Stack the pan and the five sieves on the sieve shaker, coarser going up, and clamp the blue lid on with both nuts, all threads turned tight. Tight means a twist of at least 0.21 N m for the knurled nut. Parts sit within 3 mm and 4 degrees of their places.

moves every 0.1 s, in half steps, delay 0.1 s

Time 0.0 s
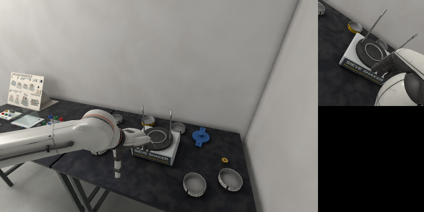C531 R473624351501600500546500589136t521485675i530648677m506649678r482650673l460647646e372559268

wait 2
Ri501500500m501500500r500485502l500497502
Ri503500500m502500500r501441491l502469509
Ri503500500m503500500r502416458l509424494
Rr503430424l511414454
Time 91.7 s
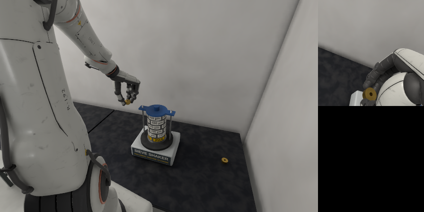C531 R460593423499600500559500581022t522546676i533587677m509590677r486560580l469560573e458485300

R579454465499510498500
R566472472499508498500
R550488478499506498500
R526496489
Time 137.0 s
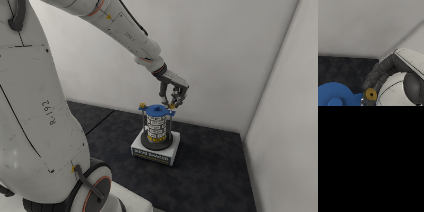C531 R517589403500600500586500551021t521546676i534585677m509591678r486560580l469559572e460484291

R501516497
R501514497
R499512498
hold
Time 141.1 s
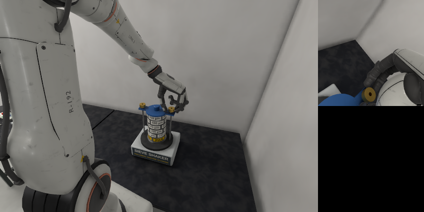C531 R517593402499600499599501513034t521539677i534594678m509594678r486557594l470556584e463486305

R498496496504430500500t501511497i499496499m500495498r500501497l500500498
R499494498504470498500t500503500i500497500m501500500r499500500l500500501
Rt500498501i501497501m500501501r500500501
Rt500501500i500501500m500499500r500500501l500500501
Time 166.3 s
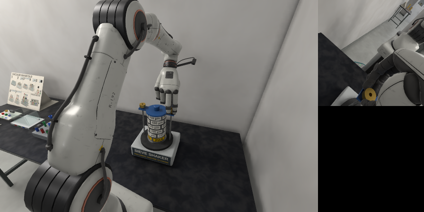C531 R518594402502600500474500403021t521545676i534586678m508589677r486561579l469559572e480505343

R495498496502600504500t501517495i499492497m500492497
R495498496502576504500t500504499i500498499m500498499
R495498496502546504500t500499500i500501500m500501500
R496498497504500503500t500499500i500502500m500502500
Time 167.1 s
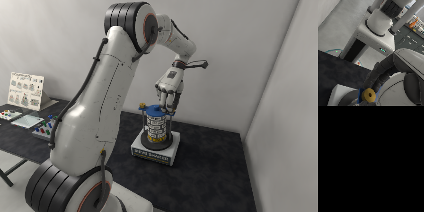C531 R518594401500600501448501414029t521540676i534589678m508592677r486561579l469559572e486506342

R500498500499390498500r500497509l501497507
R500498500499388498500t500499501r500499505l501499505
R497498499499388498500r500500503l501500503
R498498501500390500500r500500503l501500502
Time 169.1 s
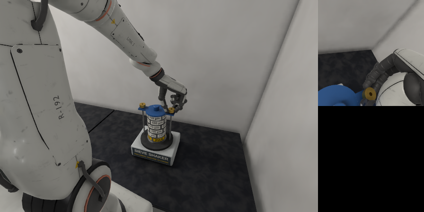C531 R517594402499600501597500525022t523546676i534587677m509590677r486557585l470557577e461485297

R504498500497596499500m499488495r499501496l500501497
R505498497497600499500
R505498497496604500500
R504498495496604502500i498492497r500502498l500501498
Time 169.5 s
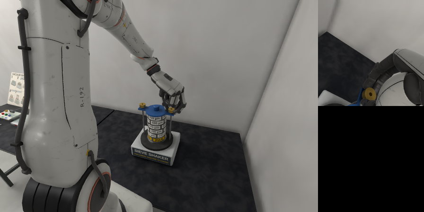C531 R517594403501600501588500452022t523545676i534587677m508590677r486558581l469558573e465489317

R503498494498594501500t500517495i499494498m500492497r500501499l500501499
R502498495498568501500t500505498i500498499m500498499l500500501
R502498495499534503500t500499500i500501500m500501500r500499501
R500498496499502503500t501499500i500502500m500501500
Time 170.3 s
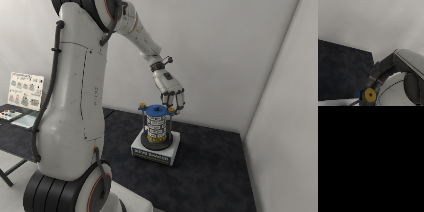C531 R518594402500600500570500429029t523542676i534591677m508593678r486558581l469559574e469495331

R496498497501398502500t498494500i500504500r500499508l500500505
R496498497502398499500t498495500i500502500r500499506l500500505
R498498496502400499500t499502500i500497500m501498500r500500509l501498507
R497498495503404501500t499510500i500491500m501492500
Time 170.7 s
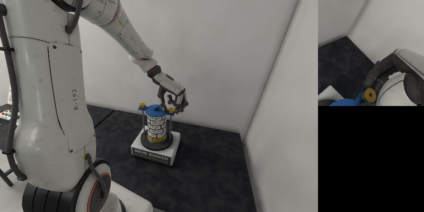C531 R517594402500600499600500498038t522536676i534595678m508595678r486557589l469558580e464487310

R498498496503410501500t500512500i500489500m500489500
R498498496504438500500t500511500i500489500m500488500
R499498498504474500500t500501499i499500500m500499499
R499500498t500512496i498497498m500495497r500500497l500501497
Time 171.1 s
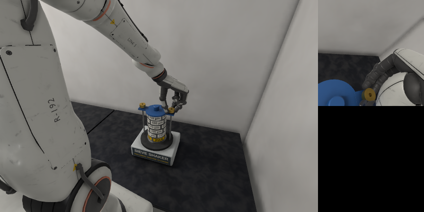C531 R517594402500600499586500551023t522543678i535586679m509589679r486557594l470555585e461484295

R499500498502500499500t501522492i498492496m499491494r500500496l501500496
Rt501527491i498488496m499487494r500500496l501501496
Rt501521493i498491497m499489495r500500496l501501496
R502498499500528500500t500517495m500490496r500500496l501501496
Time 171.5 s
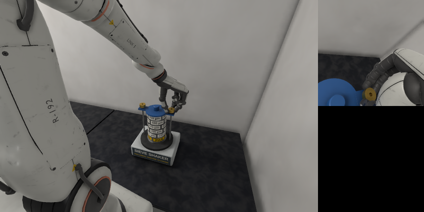C531 R517594402500600500586500551021t522545676i534586678m509589678r486557590l470556581e460484294

R502498499500566500500i499492498r500500496
R502498499500586500500t500519494i499491497m500489496r499501496l500501497
R502498499497594499500t500522493i498490497m499488495r499501496l500501497
R504498498497596499500t501525492i498489496m499486494r499501496l500501497
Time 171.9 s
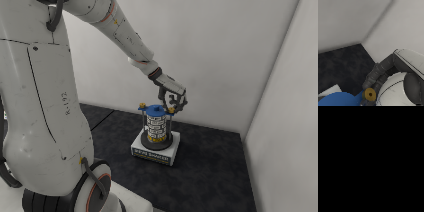C531 R517594402500600501600500503022t522545676i534586678m509589678r486557585l470557576e462485302

R503498496497594499500t501526491r500501496l500501497
R502498495498594501500
R502498495496594502500r500502498l500501498
R502498495496596502500
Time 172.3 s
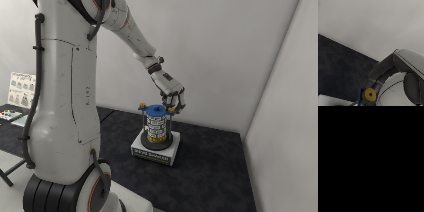C531 R518594402501600501577500436021t521545676i534585677m509590678r486558581l469559573e466491323

R502498495499596503500
R499498494499594503500t504525492r499502499
R498498492499596503500
R497498495499572503500
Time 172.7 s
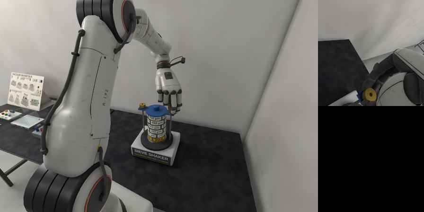C531 R518595402501600500515500401021t519545676i534585677m509590678r486560580l469559572e475500339

R497498495499534503500
hold
Rt508526492m500485494
hold
R495496496501514502500
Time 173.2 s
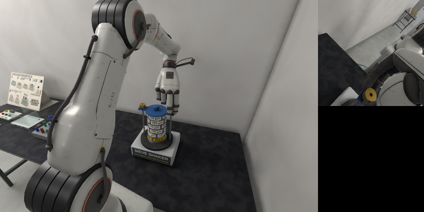C531 R518595402500600500491500400021t518545676i535584677m509590678r485561579l469559572e480504342

R495498496500538500500
R495498496500538500500
R495496496501518502500t509526492
hold
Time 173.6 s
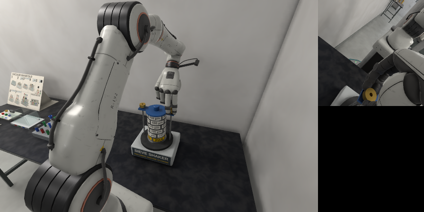C531 R518595402501600500472500404021t517545676i535584677m510590678r485561579l469559572e482506343

Rt511526492
hold
R494498497501514502500
R494498497501534502500
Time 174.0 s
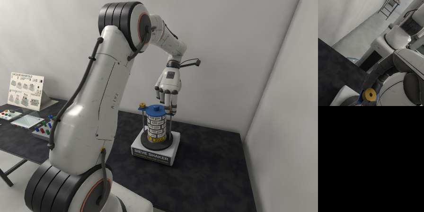C531 R518595402500600500470500405021t518545676i535584677m510590678r485561579l469559572e483506343

R494496497501534502500
Rt511527491i497490497m498484494
hold
R496498497500502500500
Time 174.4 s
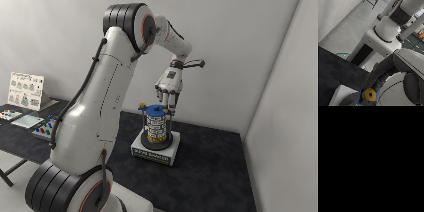C531 R518595401500600500453500412021t519544676i535584677m510589678r485561579l469559572e485507343

R496498497
Rt510526491m500487494
R496498497501500502500t505513497i498495499m500494498
R496496497t500499500i500501500m499500500
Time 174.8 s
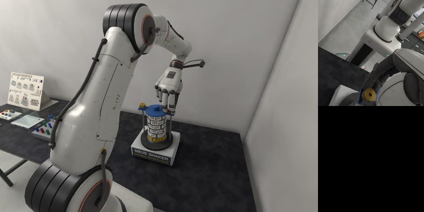C531 R518594402500600500452500412021t520544676i535585678m509588678r485561579l469559572e485507343

Rm499501500
Rt500499500i500501500m500502500
Rt500499500i500502500m500503500
Rt500498500i500503500m500504500
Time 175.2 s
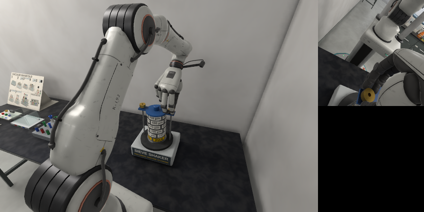C531 R518594402500600500452500412026t519541677i535587678m508590678r485561579l469559572e485507343

R501498497500472500500t501492500i500511500m500508500r500499502l500499502
R501498497502428499500i499510500r500497509l501497508
R497498499502400499500t501496500i499507500m501504500r500498506l501498505
R497496499500392500500t501500500r500499504l501498508
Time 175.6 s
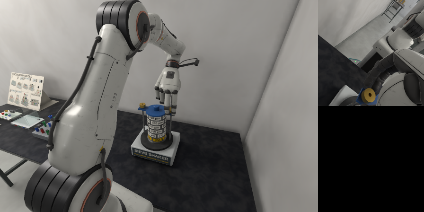C531 R518594402500600501485501401042t520534677i534597678m508598678r486558585l469557577e482505343

R500496500499394498500r501498505l501499506
R500496500499394498500
R499494498500396500500r500498504
R499494498500392500500r499500503
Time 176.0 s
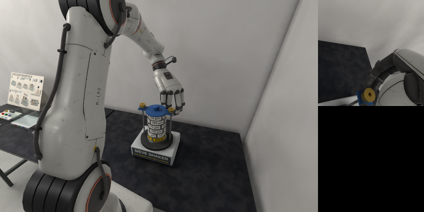C531 R518594402499600500561500421042t521535677i534598678m509598678r487556591l470556584e471496333

R499496498502394499500l500500501
R497496499502396499500r500501502
R496484497502424499500
R497464495504468498500
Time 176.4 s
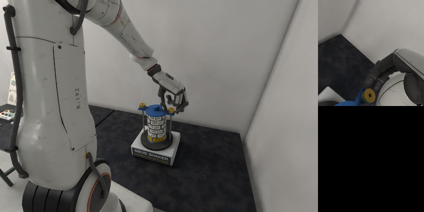C531 R517593402499600499599501487042t521535677i534598678m509598678r486557593l469556585e464487313

R489452501504488498500
R472452508500486500500
R453458514500478500500
R438468519500470500500
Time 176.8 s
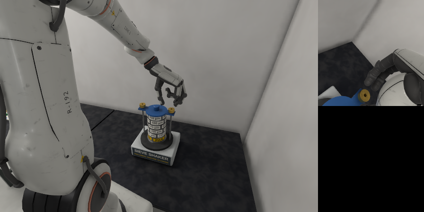C531 R513584404500600500600500502042t521535677i534598678m509598678r486557594l469556585e462485303

R430480521500466500500
R425490524500466500500
R424498527501466502500
R424504527501464502500
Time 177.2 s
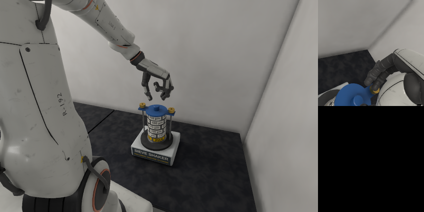C531 R497580409501600500596499526042t521535677i534598678m509598678r486557594l470556585e460485298

R428516522501464502500
R437530518502468504500
R451542515502476504500
R474546507502488504500t500501500m500499500
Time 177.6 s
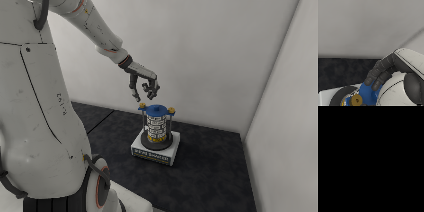C531 R482585414501600500587499550042t521535677i534598678m509598678r486557594l470556585e459485297

R494542501t500507500i500494500m500494500
R501538497t500512500i500488500m500488500
R501526497t500512500i500488500m500488500
Rt500511500i500488500
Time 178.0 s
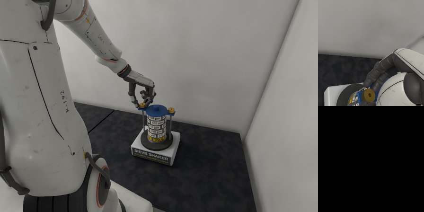C531 R480594415500600500585500553026t521543677i534590678m509591679r486557594l470556585e459485300

R501502497t501505498i499500499m500496498r500500499l501500499
Rt502515494i498496497m499492495r500501496l501500496
Rt503525490i498492495m499487493r500500496
R501500497t503525491i498490497m499486494r500500496l501501496
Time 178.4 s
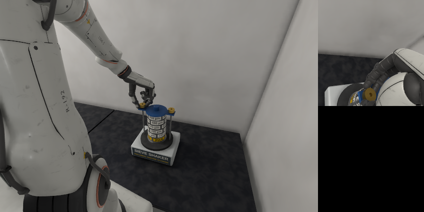C531 R480594415500600500585500553023t521545676i533587677m509590678r486557591l470556582e459485300

Rt502525492m499485495r500500496l501501496
Ri498490497r500500496
Rr500501496l500501497
R503498496r500501496l500501497
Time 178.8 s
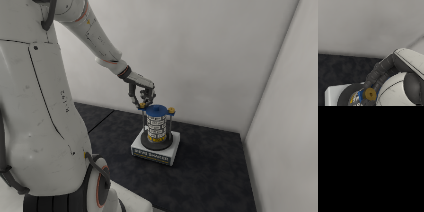C531 R479594415500600500585500553021t521545676i533586677m508590678r486557586l470557578e459485300

hold
Rr499501496l500501497
hold
hold
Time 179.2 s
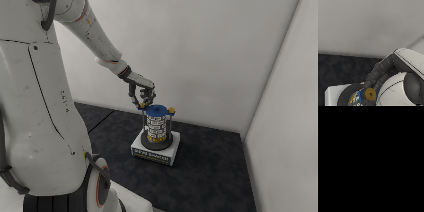C531 R480594415500600501585500553021t522545676i533586677m508590678r486558582l470558574e459485300

R505498497500540500500r500502498l500501498
R505498497500582500500
R505498497497600499500
R505498497497606499500t501525492m500486494r499502499
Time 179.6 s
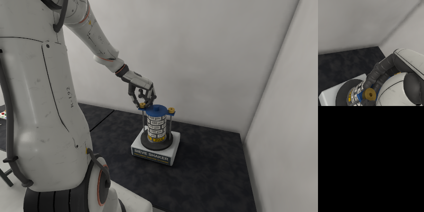C531 R480594415500600501599500516021t522545676i534586677m508589678r486560579l469560572e457486308

R504498495498606501500
R503498494498608501500
R503498494498608501500
R502498492498604501500
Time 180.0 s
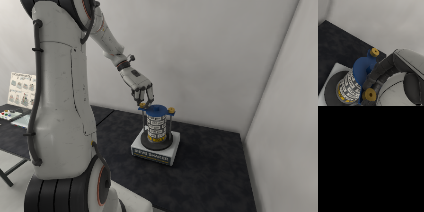C531 R481594415500600501580500440021t519545676i534585677m509590678r485561579l469560572e456494330

R501498493498570501500i498493498
R499498494498528501500t506526492
hold
hold
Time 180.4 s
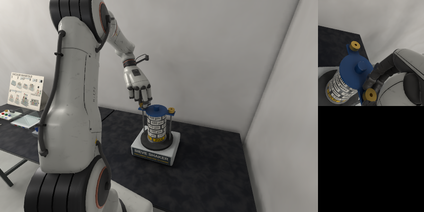C531 R481594415501600501549500413021t517545676i533585677m509590678r485561579l469560572e459501342

R498498492499526503500
R498498492498550501500t508526491i498492497
R500498496498536501500
R500498496501516502500
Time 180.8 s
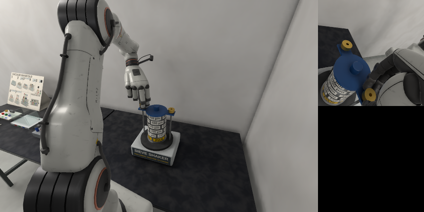C531 R481594415501600500530500405021t517545676i533585677m509589678r485561579l469560572e461503345

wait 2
Rt507520494i499493498m500490496
R499496494t502507499i500498500m500496499
Rt500499500i500501500m500501500
R500496496t500499500i499502500
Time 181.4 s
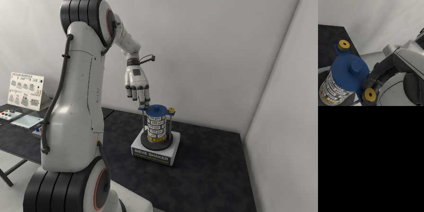C531 R481594415500600500528500404022t517544676i534586677m509589678r485561579l469560572e462504345

Rt500499500i499502500m500502500
R501494497500500500500t500502500i500499500m499500500
R501478497t500499500i500502500m500503500
R501460497t501499499i500503500r500499502l500499502
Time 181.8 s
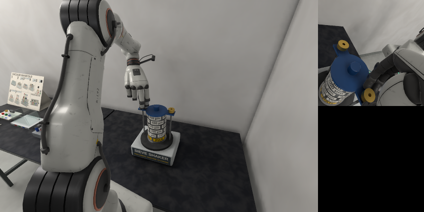C531 R481594414500600500527500404027t517541677i533588678m509590678r485561579l469560572e462504345

R500446491500496500500t502492499i500510500m500508500r500498506l501498505
R499444485500490500500t503488500i500514500m500512500r500498505l500498504
R496452475500480500500t503484501i500517500m500516500r500498509l501498507
R495468464500472500500t502483501i500518501m500517500l500500505
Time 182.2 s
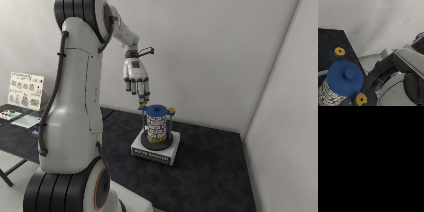C531 R480583413500600501531501405042t519535676i533597678m509598678r486559584l469558576e461501341

R493478461499470498500t501486500i500514500m500513500r500499507
R494478463499470498500m500508500r500500503l501500502
R495478464498472501500i500503500r500500503l501500502
R495478464498474501500
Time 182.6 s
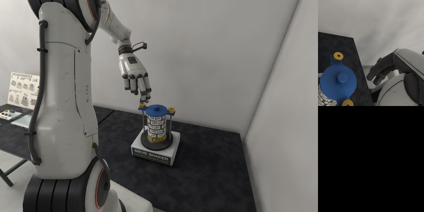C531 R479578406500600501551501414078t521517676i533616678m509616678r486557592l469557581e459494330

R496482471499478498500l500499502
R496488480499486498500
R499494489498492501500l501499501
Rl501499501
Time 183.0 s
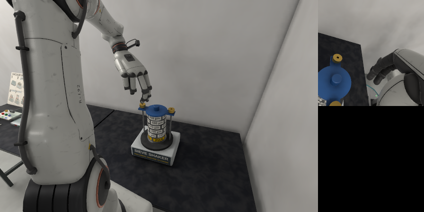C531 R478574400500600500565500424080t521516676i533617678m509617678r486557594l469556584e457490321

hold
hold
R504510512500498500500t500506500i500495500m500494500
R507522526502494499500t500512500i500489500m500489500
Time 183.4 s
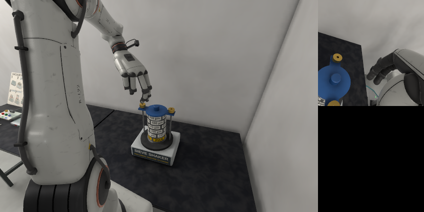C531 R478574400500600500566500425080t521516676i533617678m509617678r486557594l470555585e457490321

R511534542500488500500t500512500i500488500m500488500
R511542551500484500500t500511500i500488500m500488500
R511546551502486499500t500509500i500494500m500495500
R510544540503488501500t500502500i500494500m500495500
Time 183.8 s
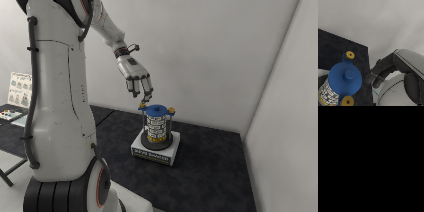C531 R479581409500600499571499430054t521528676i533604678m509604678r486557594l470555585e457493329

R507538521t500502500m500497500
R502532504t500505500i500495500m500494500
R501530497t500511500i500491500m500490500
R501526497t500511500i500487500m500488500
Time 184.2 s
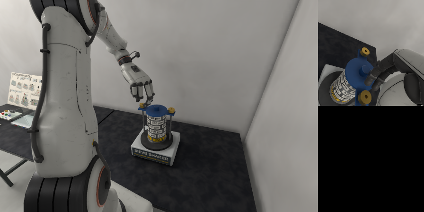C531 R481591415500600499575500434043t521533676i533598678m509598678r486557594l470555585e457496335

R503514496t500511500i500487500m500488500
Rt500510500i500493500m500493500
Rt501503499i500498499m500498499
Rt502514495i499494497m500493496r500500497l501501497
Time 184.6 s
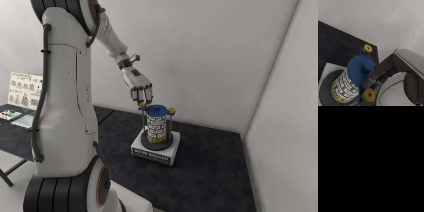C531 R481594415500600500575500434023t521542678i534586679m509588679r486557594l470555585e457497335

Rt503524491i498488495m499488493r500500496l501501496
Rt503526491i497487495m499487494r500500496
R501498497500504500500t503527491i497486495m499486494r500500496l501501496
R501498497500524500500r500500496
